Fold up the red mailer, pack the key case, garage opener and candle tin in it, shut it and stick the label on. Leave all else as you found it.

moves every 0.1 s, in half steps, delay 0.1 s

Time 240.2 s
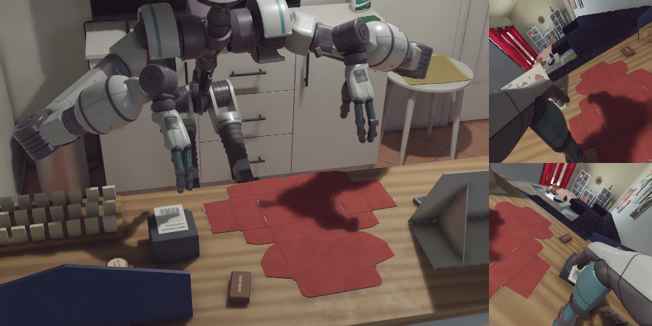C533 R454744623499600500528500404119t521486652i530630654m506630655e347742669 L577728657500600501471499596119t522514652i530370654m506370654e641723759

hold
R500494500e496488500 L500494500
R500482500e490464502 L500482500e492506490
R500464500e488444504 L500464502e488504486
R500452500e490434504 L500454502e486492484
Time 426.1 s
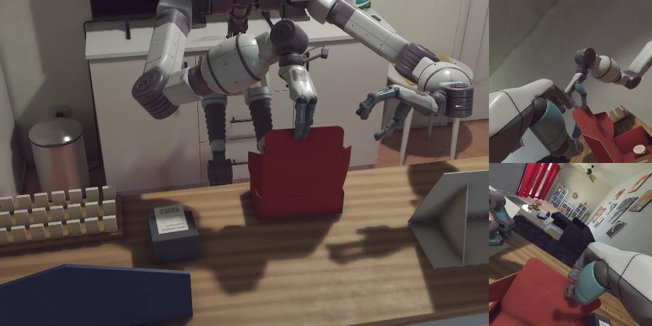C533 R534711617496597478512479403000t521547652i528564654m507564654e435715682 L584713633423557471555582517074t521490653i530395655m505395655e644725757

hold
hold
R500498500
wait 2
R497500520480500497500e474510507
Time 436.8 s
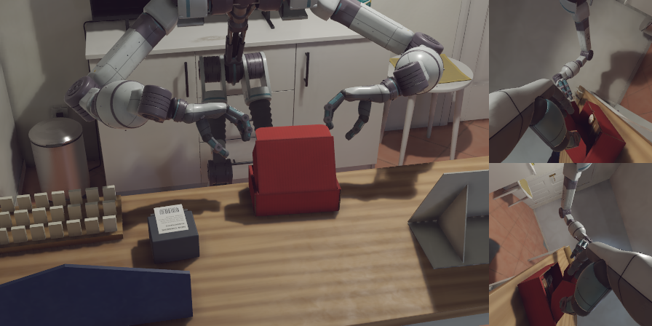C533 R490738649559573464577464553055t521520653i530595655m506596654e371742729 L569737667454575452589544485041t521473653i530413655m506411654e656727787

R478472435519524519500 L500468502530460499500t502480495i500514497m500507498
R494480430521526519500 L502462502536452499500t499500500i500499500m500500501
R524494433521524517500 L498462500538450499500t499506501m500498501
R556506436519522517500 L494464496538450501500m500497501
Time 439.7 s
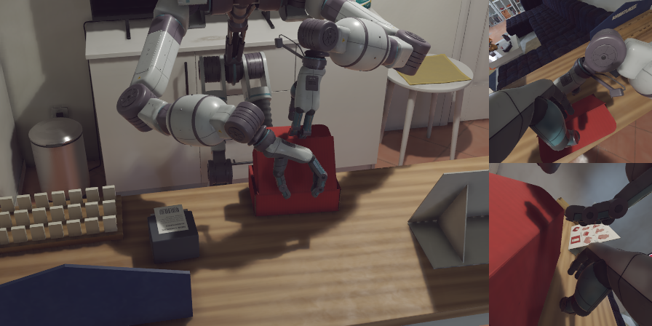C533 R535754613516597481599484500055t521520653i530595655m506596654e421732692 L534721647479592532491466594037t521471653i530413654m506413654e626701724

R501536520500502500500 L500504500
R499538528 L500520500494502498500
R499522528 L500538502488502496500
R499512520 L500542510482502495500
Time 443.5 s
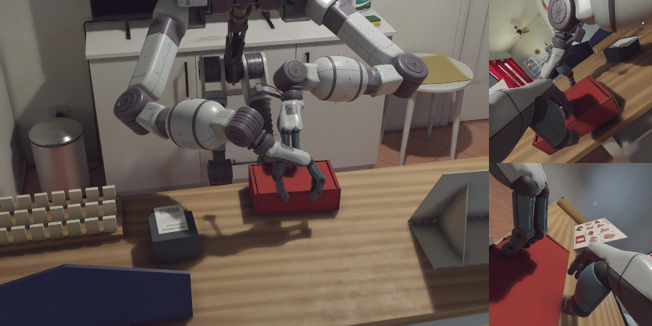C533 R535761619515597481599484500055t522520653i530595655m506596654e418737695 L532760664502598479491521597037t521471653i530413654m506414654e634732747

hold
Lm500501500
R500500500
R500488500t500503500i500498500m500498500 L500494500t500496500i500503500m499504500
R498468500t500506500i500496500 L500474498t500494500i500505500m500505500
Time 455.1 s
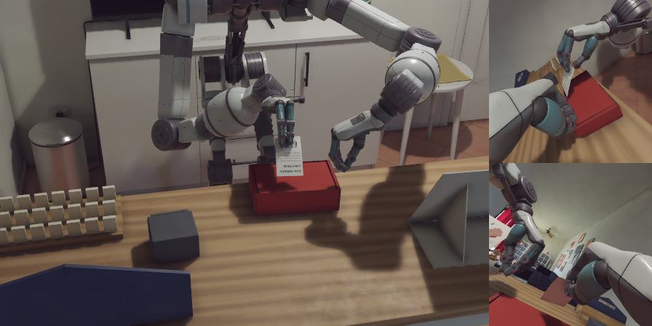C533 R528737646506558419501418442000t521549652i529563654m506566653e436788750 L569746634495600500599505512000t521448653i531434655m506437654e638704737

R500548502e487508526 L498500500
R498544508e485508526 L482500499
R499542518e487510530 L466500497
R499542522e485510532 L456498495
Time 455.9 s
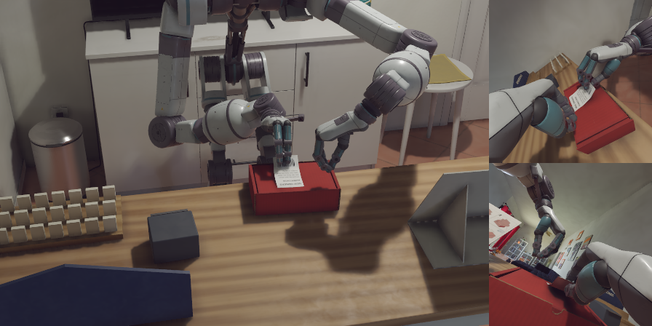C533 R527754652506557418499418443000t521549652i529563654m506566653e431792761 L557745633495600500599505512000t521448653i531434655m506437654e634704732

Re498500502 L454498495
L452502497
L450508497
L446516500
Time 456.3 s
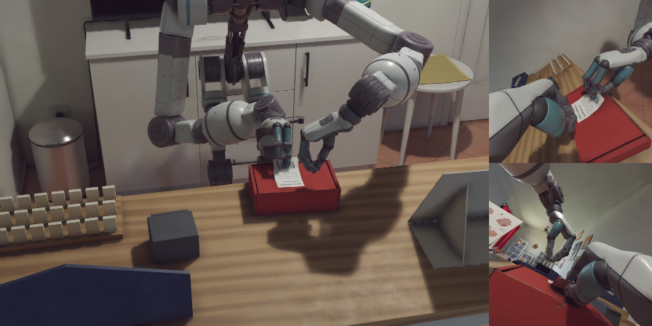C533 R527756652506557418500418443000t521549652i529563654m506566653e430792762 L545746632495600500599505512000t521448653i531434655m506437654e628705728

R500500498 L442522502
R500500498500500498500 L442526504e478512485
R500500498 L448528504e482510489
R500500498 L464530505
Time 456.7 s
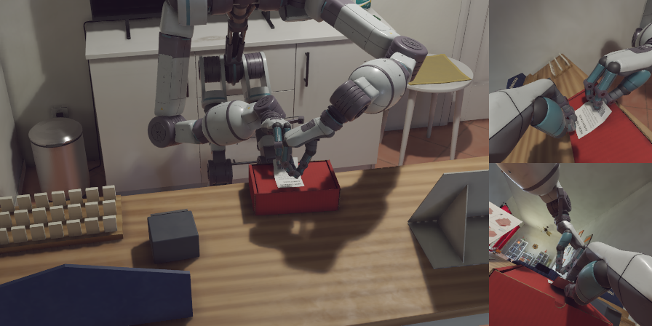C533 R527756652507557418499418443000t521549652i529563654m506566653e431792762 L533751633495600500599505512000t521448653i531434655m506437654e624708724

R500500496 L482534505
L496534502
R502500498 L500530502
L500512502
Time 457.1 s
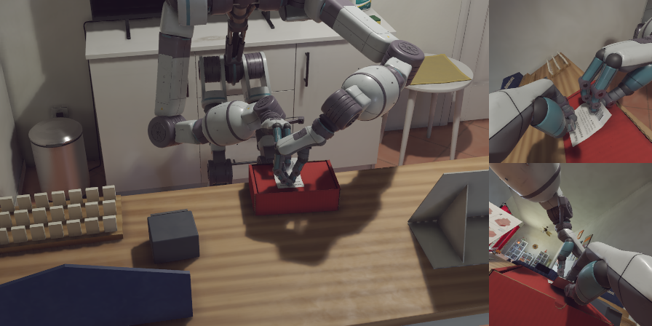C533 R527756651507557418499418443000t521549652i529563654m506566653e431792762 L531757633495600500599505512000t521448653i531434655m506437654e623710724

L500496502t501492497i499506498m500502499
L500482502t503479491i499515494m501507496
L500470504t502484494i499511496m501505498
R500500500 L498476516t501493497i499506498m500502499
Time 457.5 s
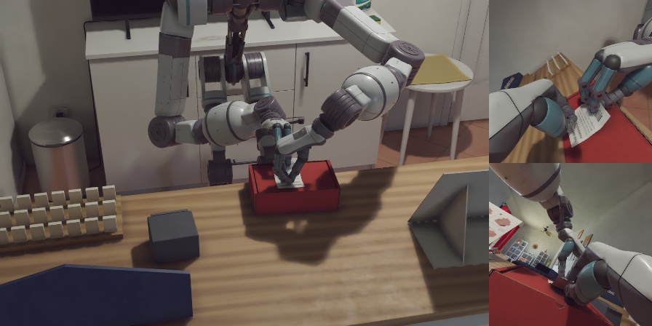C533 R528756651507557418499418443000t521549652i529564654m506566653e431792762 L531755634495600500599505512000t520446652i531435654m506438654e623711725

L499492528t500501500i499501500m499499501e518494511
L501514522i500501500e514502512
L500530508m500499500e504512508
L498536500e496516504
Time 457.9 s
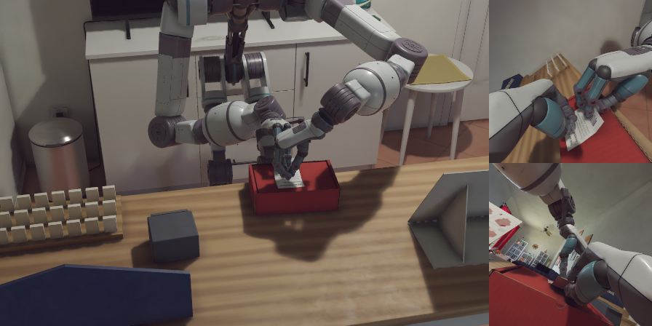C533 R528755651507557418499418443000t521549652i529564654m506566653e431792762 L531755638495600499599505512000t520448652i531434655m505437654e626710727

L498534500e496514502
L502524500
L502524500i500499500m500501500
R500496500 Lt502485495i499507497m501505498
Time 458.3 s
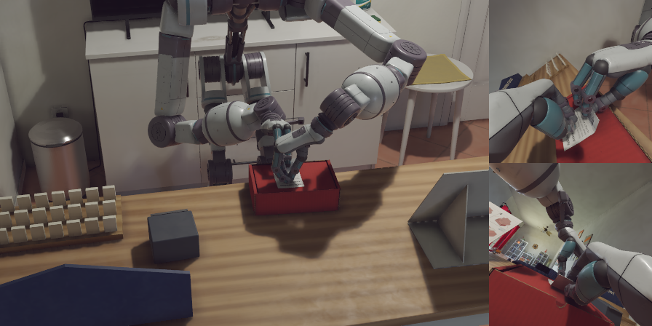C533 R527756651507557418499418443000t521548652i529563654m506566653e431792762 L530758638494600500599506512000t520449652i531436655m506436654e625711727

Lt504472488i499516492m501509495
Lt506466483i498522489m501511494
hold
Rt501508497i500494498 Li496520490
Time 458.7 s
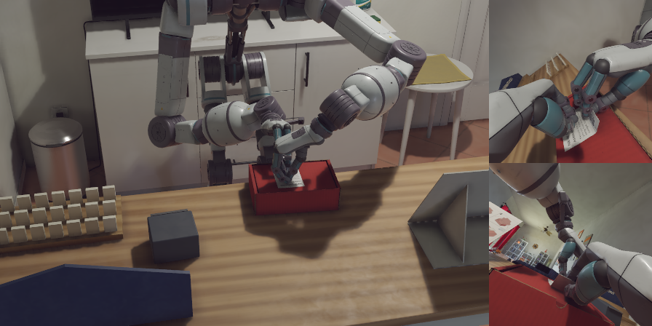C533 R528756651507557418499418442000t521547652i529563654m506566653e431792762 L530758638494600500599506512000t519445651i532438653m506438653e625712727

Rt500503499i500498499m500499500
Rt500499500i500501500m500501500 Lt507468485i498521490
hold
Ri500501500m500502500
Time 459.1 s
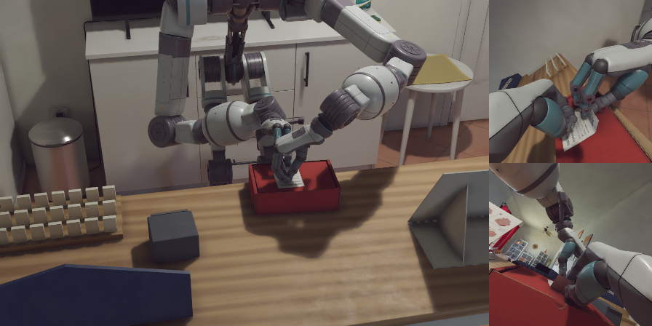C533 R527756651507557418499418443000t522545653i530564654m506566653e431792762 L530758638494600500599506512000t519444651i532437654m506437654e625712727

Rt500500499i500502500m500502500 Lt506473487i497518491m500509495
Rt500498499i500504500m500503500 Lt505478490i497515493m500507496
Rt500493500i500510501m500508501
Rt500488501i500514501m500511501
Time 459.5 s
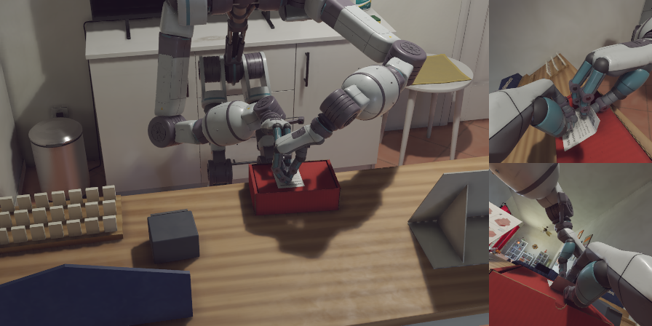C533 R527756651507557418499418443006t521542652i530567654m506569653e431792762 L530758638494600500599506512000t519444651i531437654m505437654e625712727

Rt500490500m500509500 Lt506476489i498517492m502508496
Rt500490500m500505500 Lt506475489i498518492
Ri500502500 Lt506474488i498518491m501509495
Rt500491501m500501501 Li499519491
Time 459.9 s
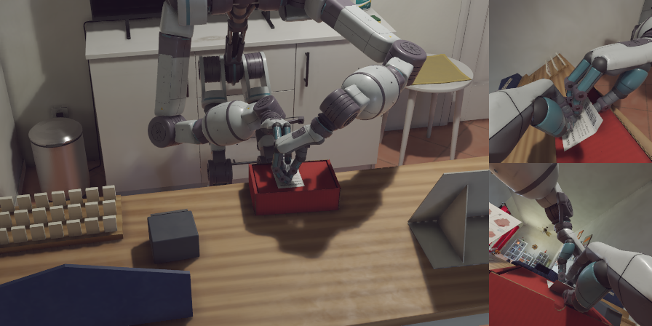C533 R527755651507557418499418443024t521536652i530580655m506580654e431792762 L530758638494600500599506512000t518444651i529436654m506437654e625712727

Rt500491502 Lt506475489i499518492
Rt500490502 Lt506476489m501508496
R502502498 Lt507477490i502517493
R502498494 Lt507479491i502516493
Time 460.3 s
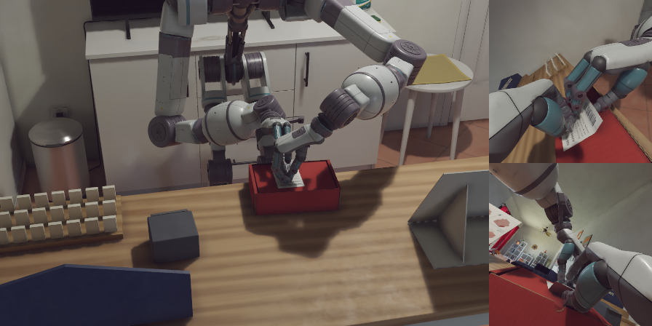C533 R527754651507557418499418443026t521533652i530580655m506580655e431792761 L530758638494600500599506512000t518444651i529436654m505436654e625712727

R502494492 Lt506480492i500515494m501507497
R502494492
R502494492t500496501 Lt506481492
R500494492t501499501m500501500 Lt505486495i499511496m501505498
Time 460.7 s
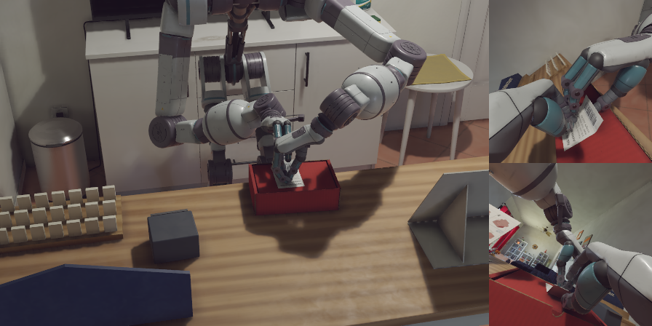C533 R527753650507557418499418443033t521526654i530580655m506579655e432791760 L530758638494600500599506512000t518444651i530437654m505437654e625712727

R500496492t501501501 Lt505487496i499510496
Rt501503500 Lt505488496i499509496m501504498
Rt501504500m499504500 Lt504492497i500507497m501503498
Rt500504500m499505501
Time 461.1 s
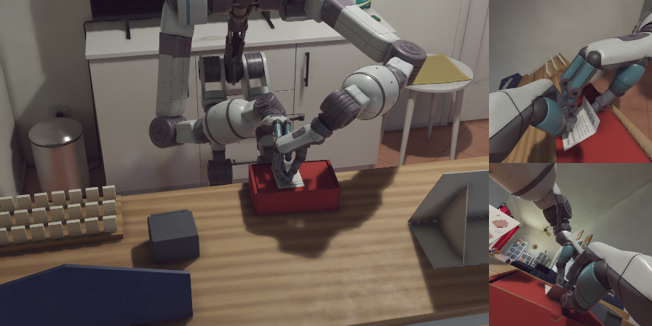C533 R527752650507557418499418443031t522528654i530580655m506578654e432791760 L531758638494600500599506513000t518444652i530436654m506436654e625712727

R500500498t500505499 Lt505485494i499512495m501506497
R500500506t500504499m500505502 Lt505479491i498516493m501508496
R498500512t500505499m500505502 Lt506478490i498517492
R499498518t500506499m500505501 Lt506478491
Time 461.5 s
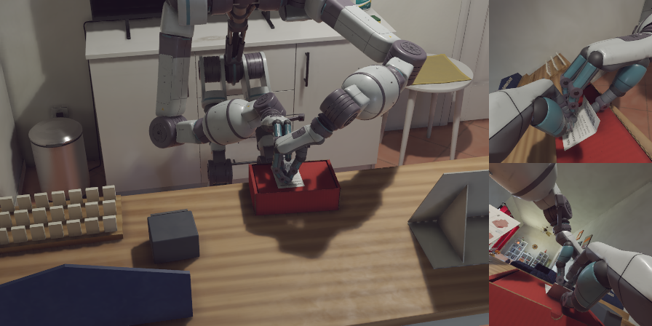C533 R527752651506557418499418443032t522529654i530580655m506582655e432792761 L530758638494600500599506513000t518444651i529436654m506436654e625712727

R499496522t500507498m500501500e494502508 Lt507477490i500517492m501509496
R499494524t500508498m500498499e494502508 Lt507476489i501518492
R499494526t500509498e496502510 Lt507477490
R499496526m500498500 Lt505477489
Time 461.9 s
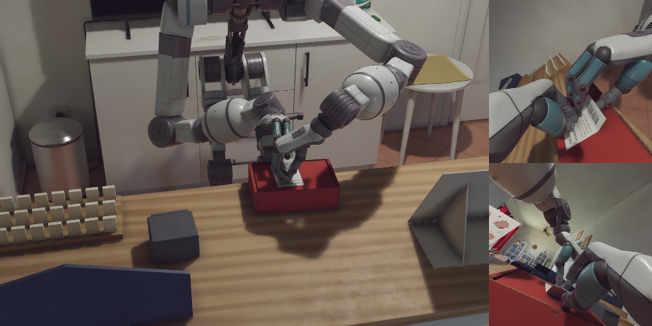C533 R527753654507557418499418443031t522530654i530580655m506582655e431792762 L530758638494600500599506512000t521442651i536440653m507436654e625712727

R499496526t499509498 Lt504477489i492511494m500509496
Rm500499500 Lt504477489
Rt500504499 Lt505476489i495514493
Rt500498501 L502520496i500518491m501510495
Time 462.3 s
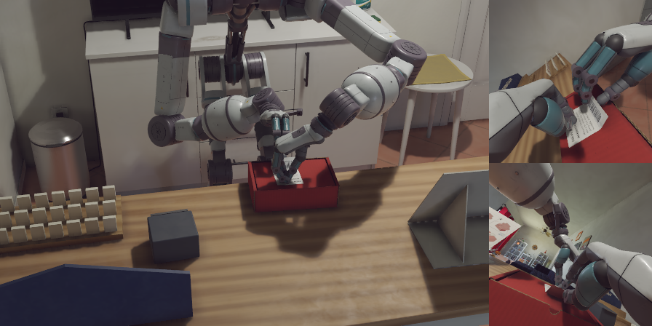C533 R527751658507557418499418443022t521538652i530580655m506581655e430793765 L531758638494600499599506512000t516441650i528438654m505435654e625712727

Lt508478490i501517492m501510496
Lt508480491i501516493
R500502498
Lt506482492i498513494m502508497
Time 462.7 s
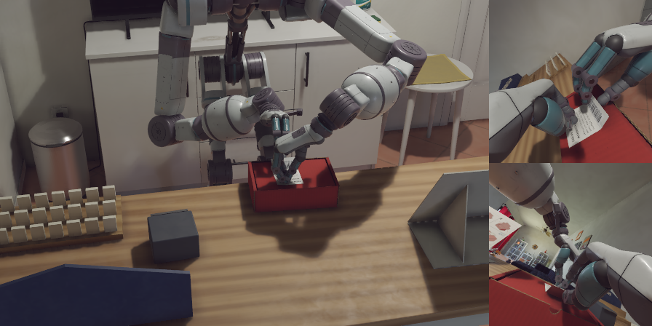C533 R527752658507557418499418443025t521535653i530580655m506581655e430793765 L530758638494600499599506512000t518440650i531439653m505436653e625712727

Lt506485493i499512494m502507497
Lt505488495i499510496m501506498
Lt504490495i499508496m500505498
Lt505486494i499510496m500506498
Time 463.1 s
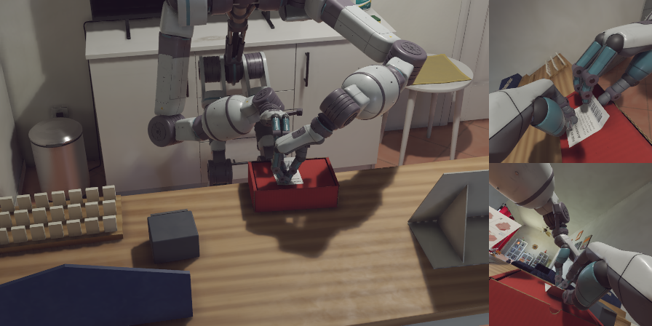C533 R527752658507557418499418443025t521535653i530580655m506581655e430793765 L530758638494600499599506512000t518441650i531439653m505436653e625712727

Lt507474486i498519490m501511495
R500502498 Lt507472486
R500502506 Lt508473486i497519490m502511495
R500504512
R500504514
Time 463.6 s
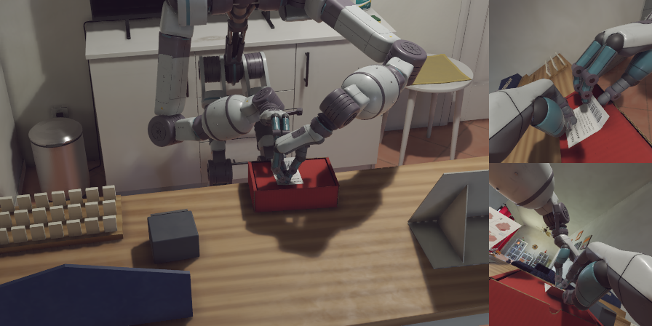C533 R527752659507557418499418443025t521535653i530580655m506581655e430793765 L530758638494600499599506512000t517440649i529440653m504436653e625712727

R500502510 Lt507475487i499517491m502510496
R500502504 Lt506482491i499512494m501507498
Lt505488494i501508497m501505499
Lt504496497i501503499m500502500
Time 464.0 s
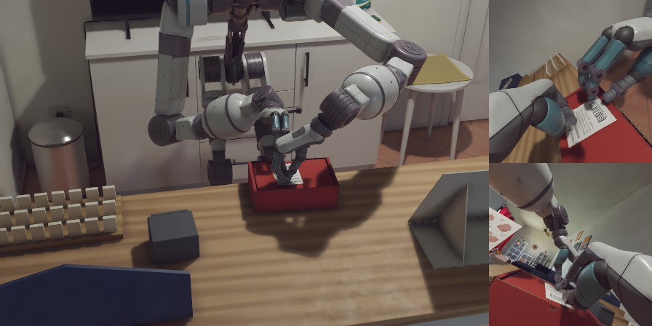C533 R526751662507557418499418443025t521535653i530580655m506581655e430793767 L530758638494600499599506512000t517439649i530441653m504436653e626712727

Lt501503500i499497502m500499502
Lt500507502i500494503m499497503
hold
R502504496 Lt500506501i502494502
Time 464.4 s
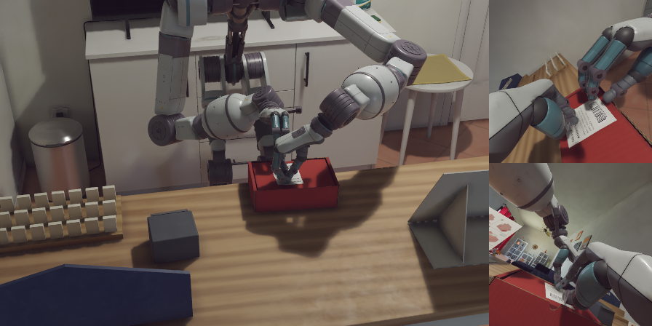C533 R526752662507557418499418443025t521535653i530580655m506581655e430793767 L530758638494600499599506512000t518442649i532441654m504436653e625712727

Li502494502m499496503
R502504496 Lt499505501
Lt499505501i502493502m498495503
hold
Ri500501500 Lt499506501
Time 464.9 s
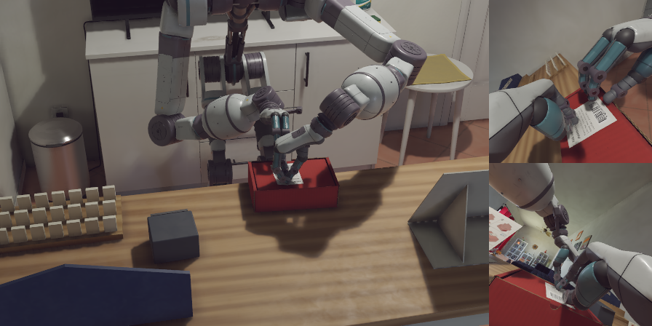C533 R527752661507557418499418443025t521535653i530580655m506581655e430793767 L530758638494600499599506512000t518444649i533441654m504437653e625712727

R490494506t500496500i500504500m500504500 Li503493503m498494504
R478482517502500502500t500492500i500508500m500507500e480496501
R454470513508496506500t500490500i500510500m500510500e460490491 L502504498
R430464500512494508500t501491500i500509500m500509500e437482476 L502486498
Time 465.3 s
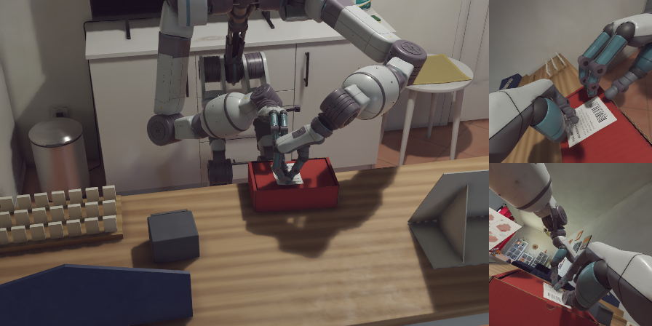C533 R524749664506558419500419442036t521530653i530586655m506586655e426792767 L531758638494600499599506512000t517447649i534438655m503436654e626711727

R409462481514490508500i500505500e413470463 L498476504t500499499i499501500m499496502
R397462469516488506500m500502500e393456455 L496474514t503484494i497512495m501505497
R393462459516486504500t500499500e379442454 L497482536t505471488i494521490m502511494
R393466451514486504500e371430456 L496488556t505472487i497519490m502512494
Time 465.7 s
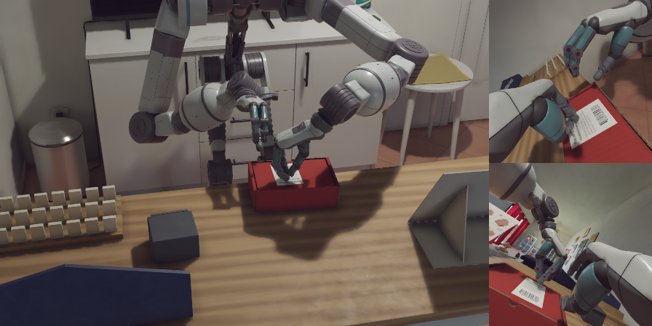C533 R504742659509567426509426434050t522523653i530593655m506593655e404784758 L530753640495600499599505512000t518441647i534441653m502435655e628709729

R394470447514486504500e367418464 L496500554t503483492i498508495m502508496
R394472449514486502500e369408472 L497512536t502494497i501504499m502505498
R407474455512488502500e385412483 L498526516t502501500i503501501m502504498
R425480462510492502500e410424491 L500538504t499509503i500494504m502500500
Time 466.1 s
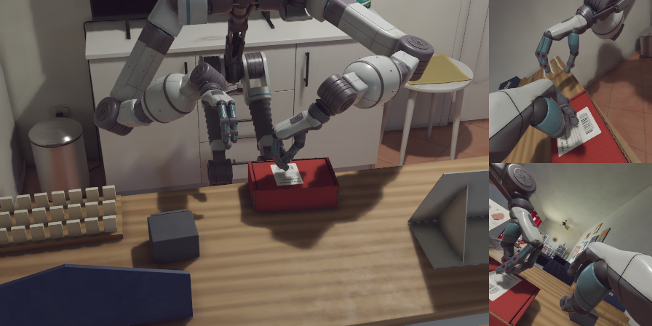C533 R482735649515574435517433428050t522523653i530593655m506593655e377765752 L530754650495600499599505512000t519433644i534445652m503436654e632711733

R455486477506496500500e446452496 L502532500t498514505i499491503m501498501
R484496492502498500500e478482501 L502522500t497514506i500493502
Re498500502 L502506502t497514506
L502496500t497513505i502495501
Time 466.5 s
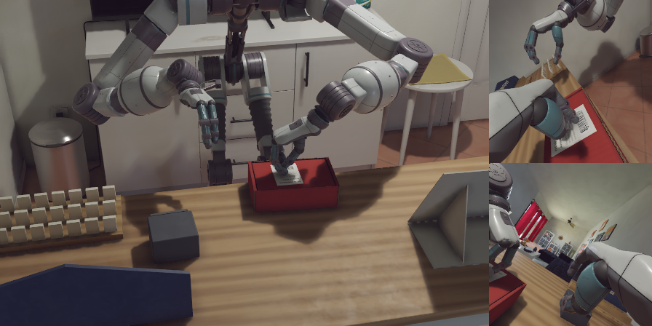C533 R474733645517576438520436426050t522523653i530593655m506593655e370759751 L529758650494600499599506512000t519436645i534439654m504436654e632712734

L500482502t496513504
L498468504
L499470520i502494502
L497484536
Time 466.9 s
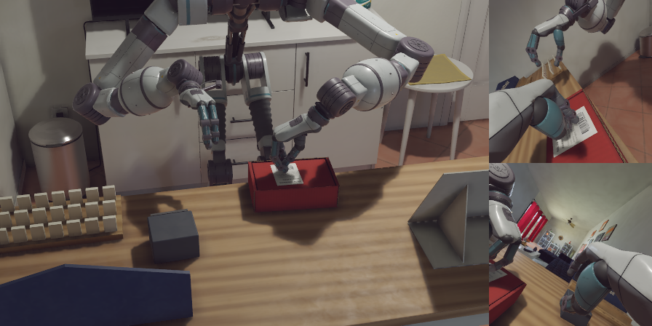C533 R474733645516576438520436426050t522523653i530593655m506593655e370759751 L530755650495600500599505512000t519437645i534440654m504436655e632711733

L499504534
L499522520
R500502498 L498534508
L498538502t496512504e500512506
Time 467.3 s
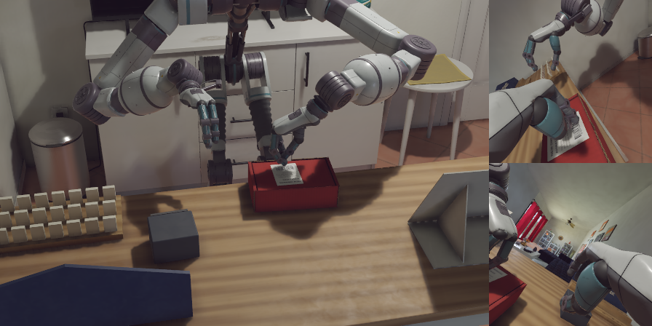C533 R474733645516576438520435426050t522523653i530593655m506593655e370759751 L529755656495600499599505512000t519437645i534440654m504436655e635711736

L500526500e500504502
hold
hold
hold
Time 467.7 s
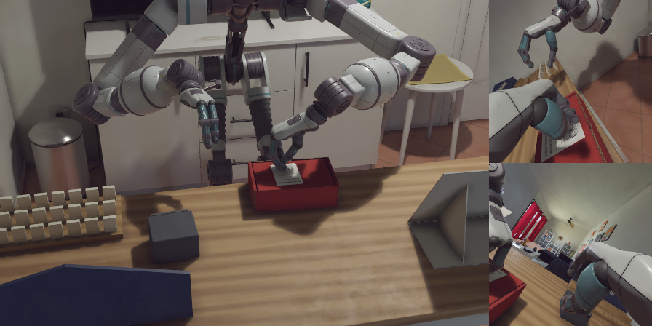C533 R474733645516576438520435426050t522523653i530593655m506593655e370759751 L529758657495600499599506512000t519437645i534439654m504436654e635712737

L502492500i502493502m500496502
L502472500t496524506i502485504m499488503
L504454500500498500500t496537505i503474504m499479502
L512450502500496502500t499535503i501476502m500477501
